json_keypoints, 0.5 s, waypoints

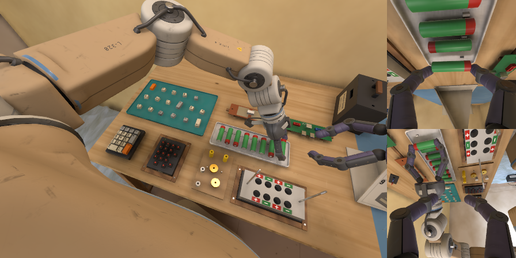R 381 -84 210, 1 64 -76, -100 1 0, 43, tips 0 -30 146, 0 29 146. L 461 -54 44, 14 -53 -84, 97 23 1, 59, tips 0 38 146, 0 -37 146. Base. Head 35 56. Camera 84 39 523, 46 32 -83, 57 -82 0
{"right": {"points": [380.3, -161.0, 301.7, 412.4, -84.0, 209.9, 349.5, -83.5, 209.9], "thumb": [0.0, -30.3, 145.8], "index": [0.0, 29.3, 146.4]}, "left": {"points": [444.6, 9.0, 144.9, 499.7, -45.2, 45.0, 422.8, -63.6, 43.8], "thumb": [0.0, 38.4, 145.9], "index": [0.0, -37.3, 146.3]}, "base": [0.0, 0.0, 0.000], "head": [0.608, 0.970]}

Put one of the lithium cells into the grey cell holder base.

{"right": {"points": [380.3, -160.3, 301.7, 412.6, -83.3, 210.0, 349.4, -82.8, 209.9], "thumb": [0.0, -30.2, 145.5], "index": [0.0, 29.7, 146.5]}, "left": {"points": [438.6, 73.1, 187.2, 477.2, -12.3, 105.5, 420.4, 7.9, 82.9], "thumb": [0.0, 19.5, 142.9], "index": [0.0, -10.5, 140.3]}, "base": [0.0, 0.1, 0.000]}
